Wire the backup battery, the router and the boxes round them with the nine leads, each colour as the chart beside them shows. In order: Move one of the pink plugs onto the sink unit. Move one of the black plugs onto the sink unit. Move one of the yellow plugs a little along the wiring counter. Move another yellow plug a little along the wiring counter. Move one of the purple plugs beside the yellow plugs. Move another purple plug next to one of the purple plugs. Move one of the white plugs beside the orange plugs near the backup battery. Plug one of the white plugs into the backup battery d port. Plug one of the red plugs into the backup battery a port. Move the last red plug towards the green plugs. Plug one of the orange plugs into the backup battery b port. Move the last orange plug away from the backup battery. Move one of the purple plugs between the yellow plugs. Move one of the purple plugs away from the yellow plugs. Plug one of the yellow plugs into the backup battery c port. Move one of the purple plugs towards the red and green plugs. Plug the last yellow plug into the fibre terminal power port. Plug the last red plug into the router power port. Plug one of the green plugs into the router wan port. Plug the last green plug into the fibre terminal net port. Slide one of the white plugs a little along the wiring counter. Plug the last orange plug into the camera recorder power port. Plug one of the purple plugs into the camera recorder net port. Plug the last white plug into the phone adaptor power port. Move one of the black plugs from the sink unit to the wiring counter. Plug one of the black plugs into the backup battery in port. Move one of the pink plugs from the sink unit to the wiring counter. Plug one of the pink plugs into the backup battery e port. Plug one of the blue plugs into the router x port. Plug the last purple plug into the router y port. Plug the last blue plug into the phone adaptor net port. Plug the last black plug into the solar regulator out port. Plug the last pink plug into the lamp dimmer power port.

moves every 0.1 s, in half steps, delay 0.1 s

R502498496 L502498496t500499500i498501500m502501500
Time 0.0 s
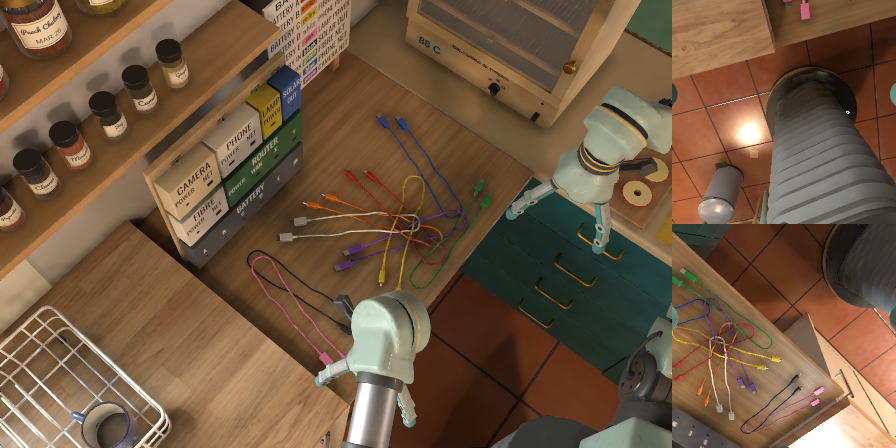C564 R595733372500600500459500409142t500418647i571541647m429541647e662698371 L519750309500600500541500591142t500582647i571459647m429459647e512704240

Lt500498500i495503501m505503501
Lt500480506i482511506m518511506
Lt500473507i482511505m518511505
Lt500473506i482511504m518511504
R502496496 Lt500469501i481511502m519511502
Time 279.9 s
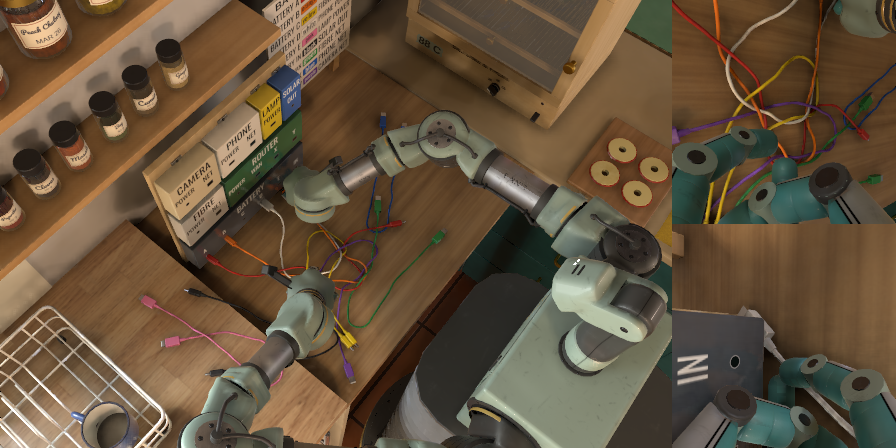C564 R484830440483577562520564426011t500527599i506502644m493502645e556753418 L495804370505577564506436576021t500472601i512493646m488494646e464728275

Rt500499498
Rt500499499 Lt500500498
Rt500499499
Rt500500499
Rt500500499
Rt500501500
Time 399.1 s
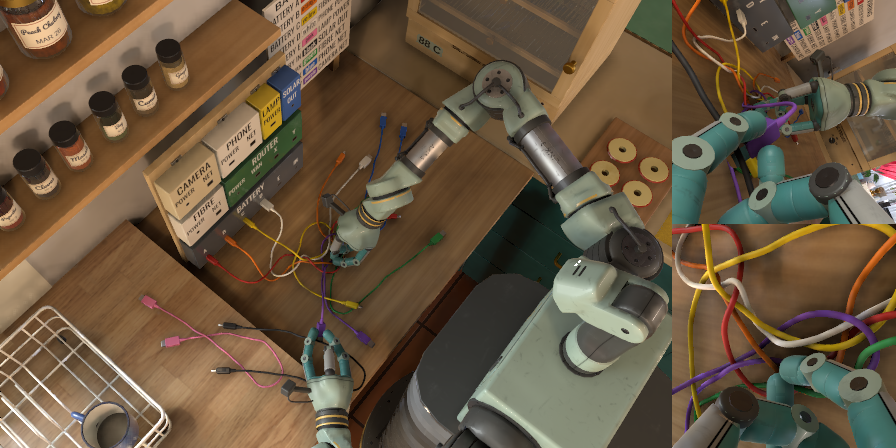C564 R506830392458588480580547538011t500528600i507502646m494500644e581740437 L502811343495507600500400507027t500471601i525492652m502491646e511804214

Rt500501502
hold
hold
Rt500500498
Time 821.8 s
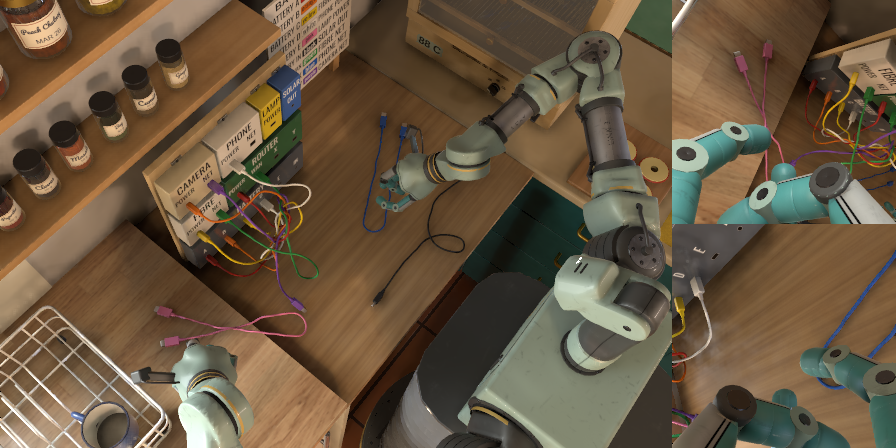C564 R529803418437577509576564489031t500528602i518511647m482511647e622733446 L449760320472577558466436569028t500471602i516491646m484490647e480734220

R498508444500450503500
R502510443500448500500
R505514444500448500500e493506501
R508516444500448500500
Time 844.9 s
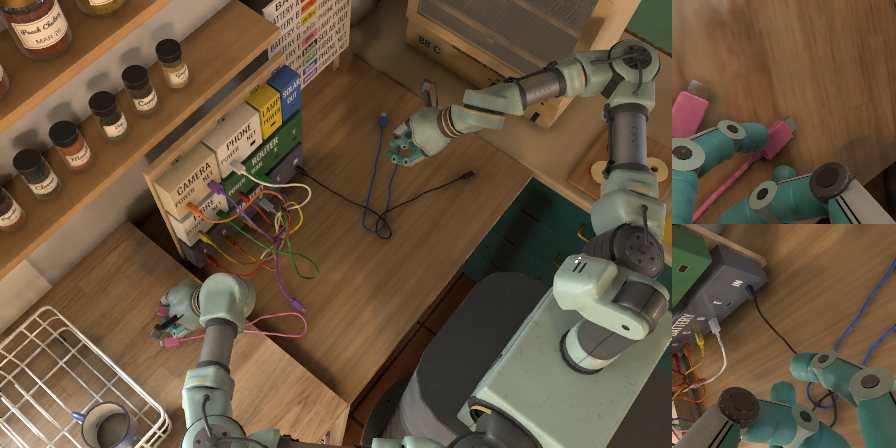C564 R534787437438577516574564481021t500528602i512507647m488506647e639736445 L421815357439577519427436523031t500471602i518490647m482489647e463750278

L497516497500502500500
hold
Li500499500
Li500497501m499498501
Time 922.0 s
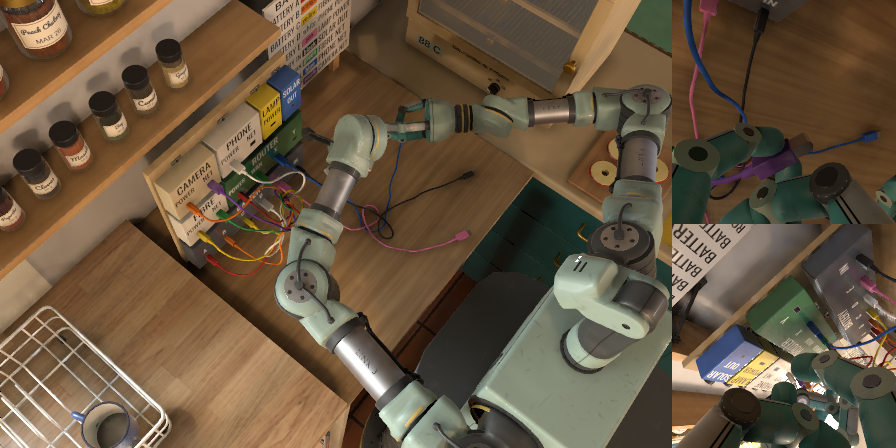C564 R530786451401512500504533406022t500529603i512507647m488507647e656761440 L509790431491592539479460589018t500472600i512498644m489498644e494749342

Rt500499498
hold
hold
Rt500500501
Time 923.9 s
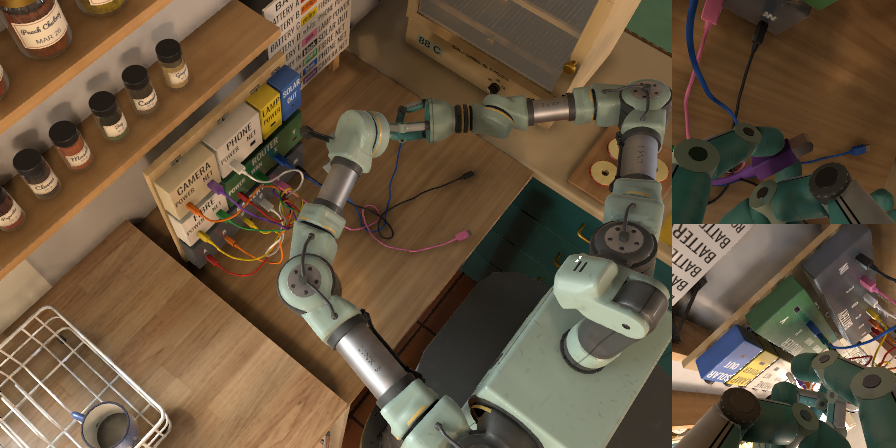C564 R530786450401512500504533406022t500529602i512507647m488507647e655758441 L509789432489591539476459588018t500472600i512498644m489498644e494748342

R502502462496510508500t500499498
R502506456496514508500
R503506453496514508500
R499510446495520509500
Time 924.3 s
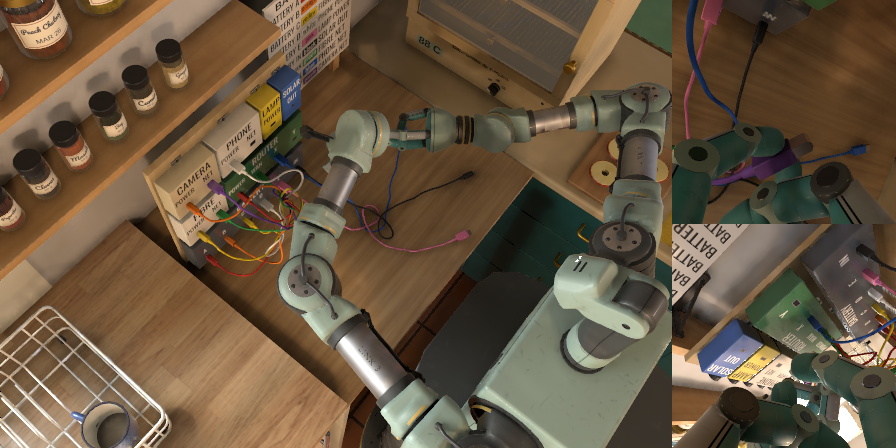C564 R530787445400507506496531405021t500528600i512507647m488507647e656760440 L509789432489591539476459588018t500473600i512498644m489498644e494748342

R494512434493524514500t500500501
R487518422491530518500
R477520417491534521500t500501502
R468520422492536522500
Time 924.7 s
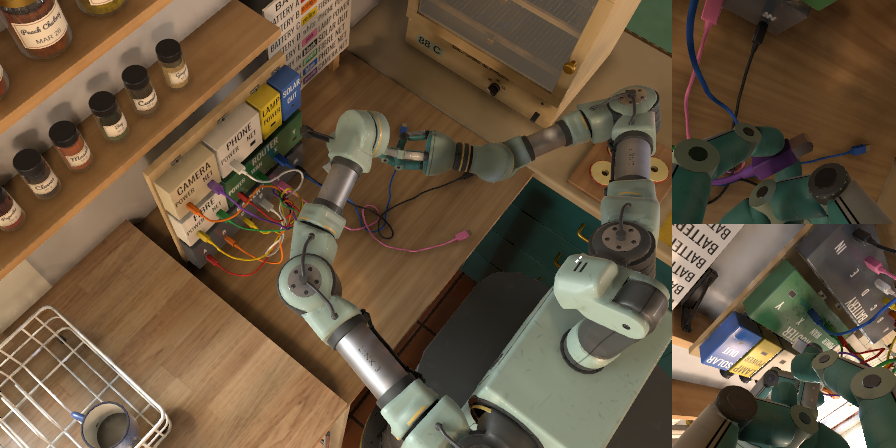C564 R529789434402500520480526405021t500528602i512507647m488507647e650766441 L509789432489591539476459588018t500472600i512498644m489498644e494748342

R458518428494536521500
R456518438495532519500t500500498
R459514448497528518500
R467510460499522514500t500499498
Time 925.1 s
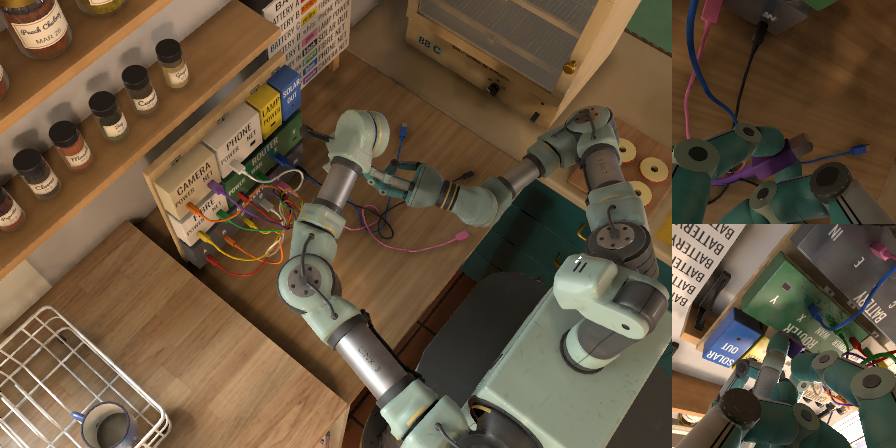C564 R522793425408490537461520410022t500529601i512507647m488507647e634783439 L508789432489591539476459588018t500472600i512498644m489498644e495748342

R477506472499516511500
R485502482
Rt500500501
hold
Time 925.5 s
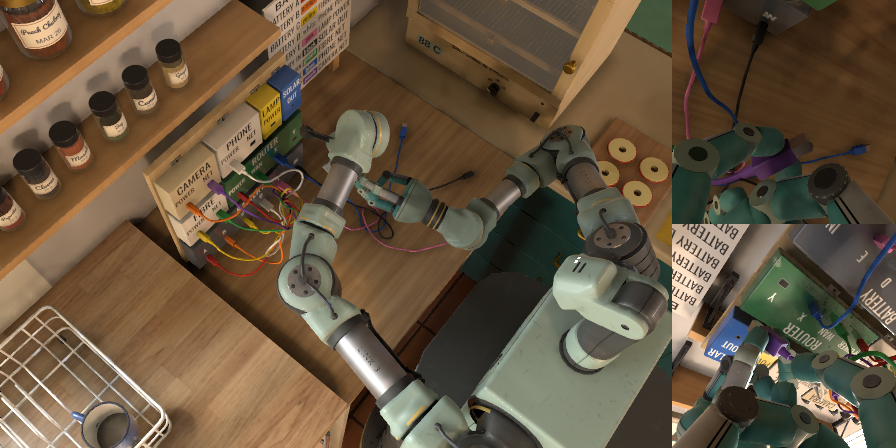C564 R519794421411486544454517413021t500528600i512507647m488507647e627791436 L509789432489591539476459588018t500472600i512498644m489498644e495748342

Rt500501502
hold
hold
Rt500499498
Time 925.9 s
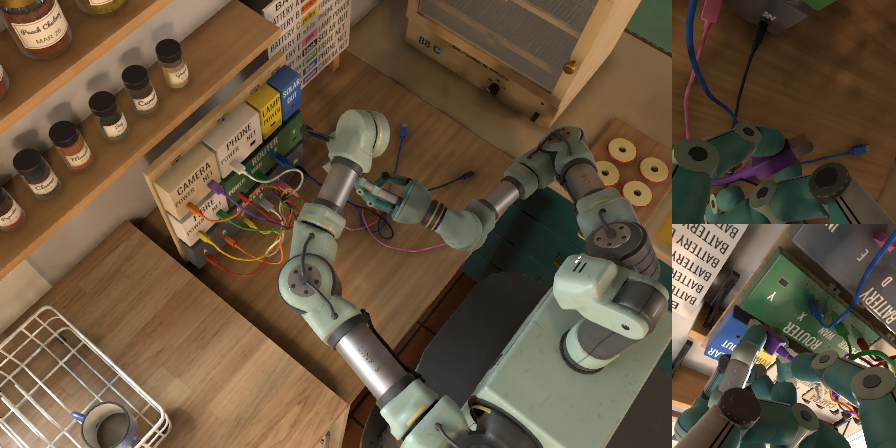C564 R519794421411486544454517413021t500528601i512507647m488507647e627791436 L509789432489591539476459588018t500472600i512498644m489498644e495748342

hold
R499496498
R496496501501500502500
R490494506
R481492511503500503500t500500501
R474490516504500505500
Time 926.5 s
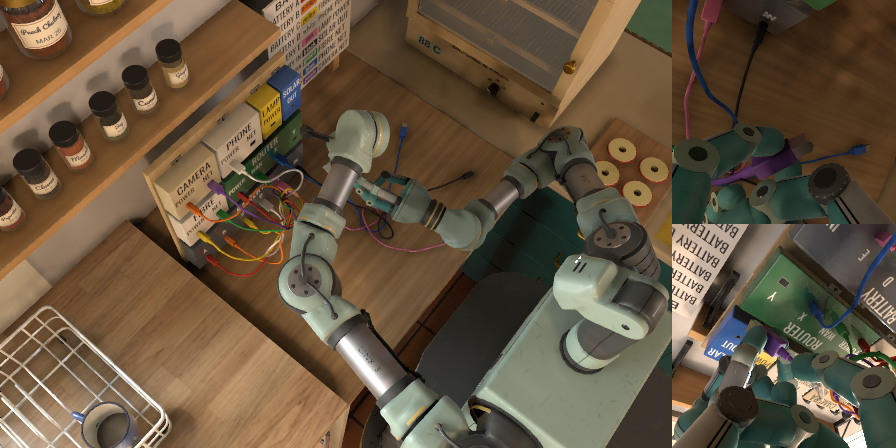C564 R518793422411485544454517413021t500528600i512507647m488507647e626790436 L509789432489591539476459588018t500473600i512498644m489498644e495748342

R472490516t500501502
R473490515504500502500
R479492510
R485494507t500500498
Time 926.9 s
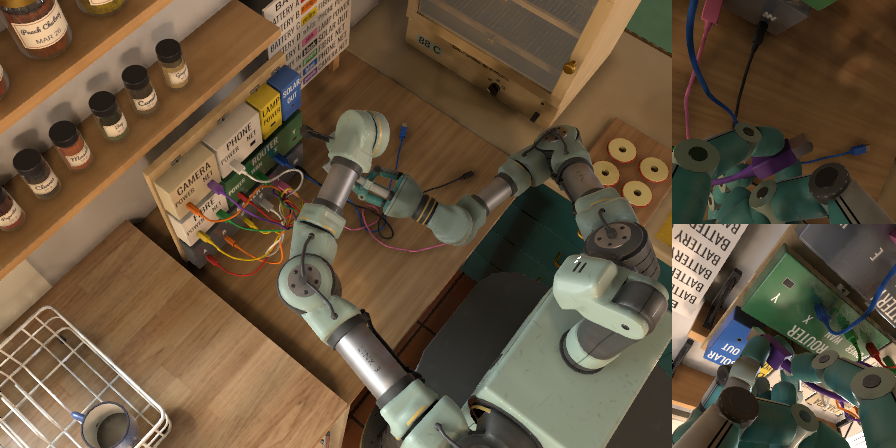C564 R514792425412483543454518413022t500528602i512507647m488507647e624790437 L509789432489591539476459588018t500472600i512498644m489498644e495748342

R491494502
R496496498
hold
hold
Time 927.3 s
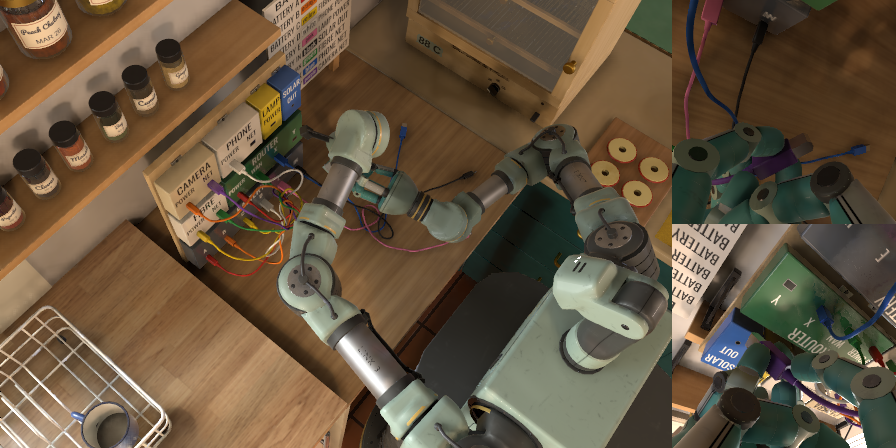C564 R512792426412483543454518413021t500528600i512507647m488507647e623790437 L509789432489591539476459588018t500472600i512498644m489498644e495748342

Rt500500501
Rt500500502
Rt500500502i488492493m513493493
hold
Ri487492493m512493494
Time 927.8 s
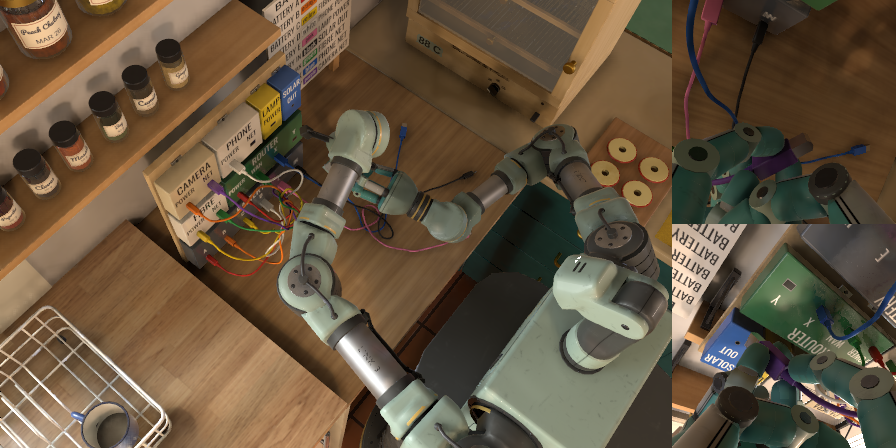C564 R512792426412483543454518413016t500528602i509504645m491504645e623790437 L509789432489591539476459588018t500472600i512498644m489498644e495748342

Rt500500498i486494491m514493491
Rm515495491
hold
Ri486497492
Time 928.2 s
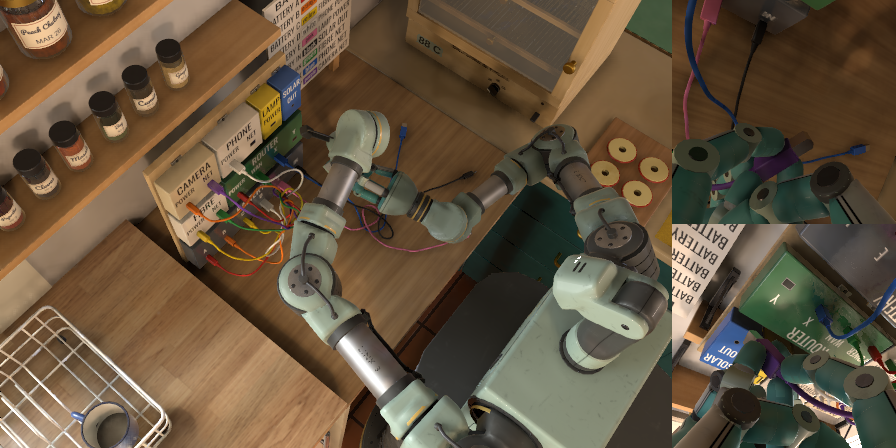C564 R512792426411483543454518413015t500528600i509502644m491502644e623790437 L509789432489591539476459588018t500472600i512498644m489499644e495748342

hold
Rt500500501
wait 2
Li507496499m493496499
hold
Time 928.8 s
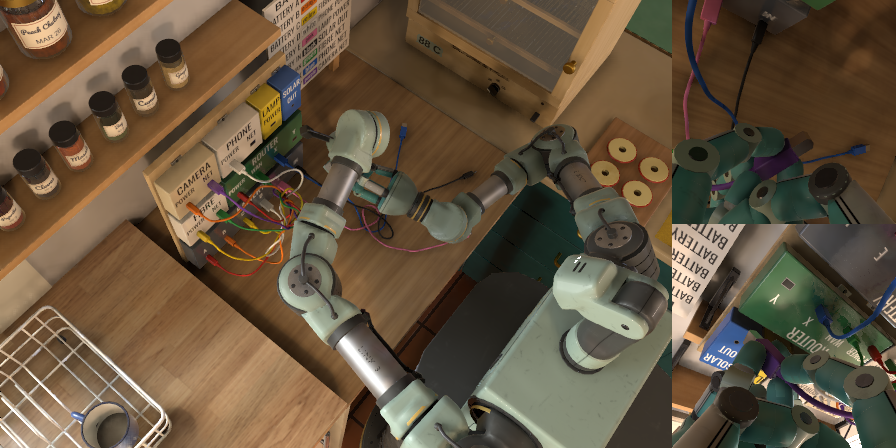C564 R512792426411483543454518413015t500528601i509502644m491502644e623790437 L509789432489591539476459588018t500472600i512498644m488498644e495748342

Li507496499m493495499
Lt500499501i509495500m493495498
Lt500499502i504498501m493495498
Li501499501m495497500
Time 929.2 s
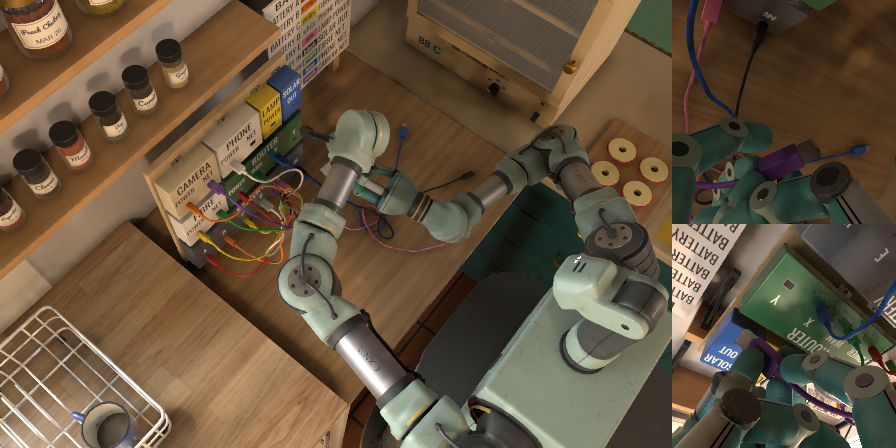C564 R512792426412483543454518413014t500528601i509501644m492501644e623790437 L509789432489591539476459588032t500472601i521493643m480493641e495748342

Li498500501m500499502
Li497499502m506501503
Li497499502m507501502
Li497499502m505500503
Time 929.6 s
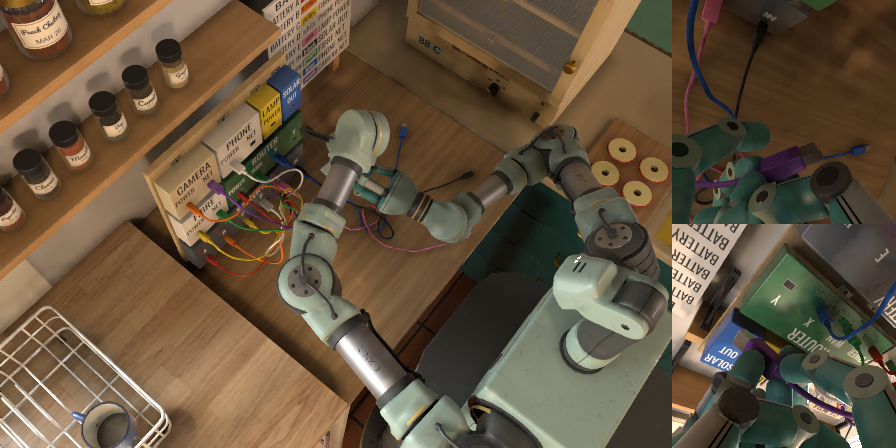C564 R512792426412483543454518413014t500528601i509501644m492501644e623790437 L509789432489591539476459588031t500471602i519492645m481492644e495748342

Li498499501m503499503
Lm505499502
Lm505498502
Lm505498501
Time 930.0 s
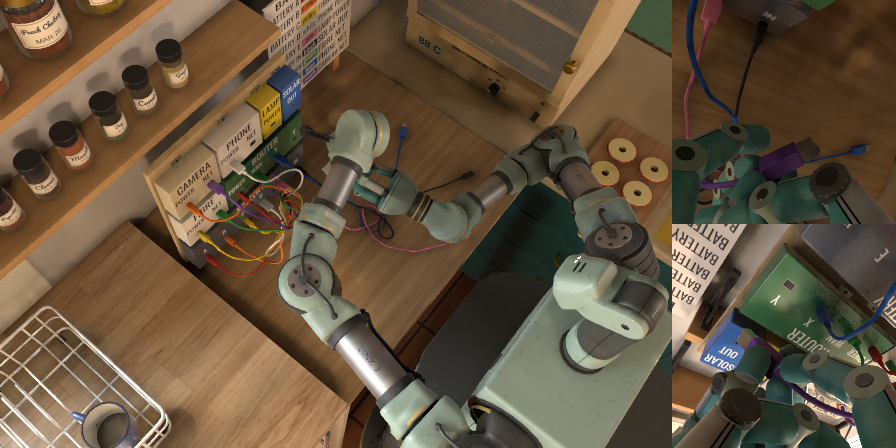C564 R512792426412483543454518413014t500528601i509501644m492501644e623790437 L509789432489591539476459588028t500471602i517491646m484491647e495748342

L502494496m503498500
L502490493m501499498
L504478489m497499498
L503464482m494499498
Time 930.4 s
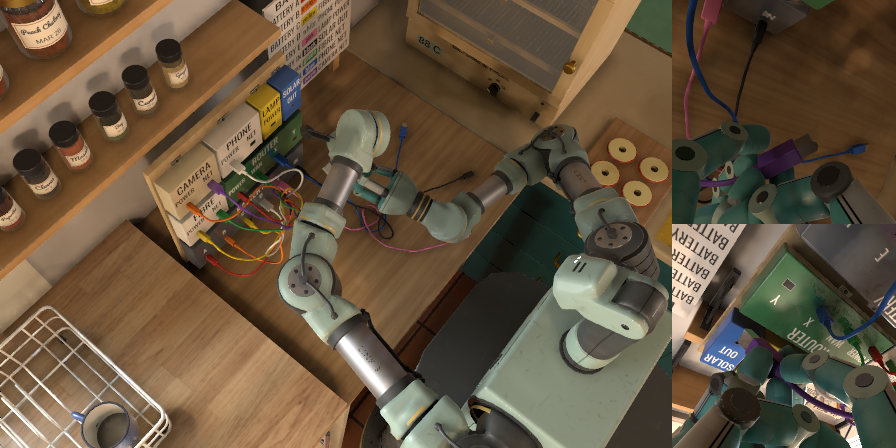C564 R512792426412483543454518413014t500528601i509501644m492501644e623790437 L509788431489591539476459588029t500471602i517491646m484489647e494747342

L505450475m493500498
L506440469502498499500m497502499
L505434456503498500500m502502500
L501430442506498500500m504501501
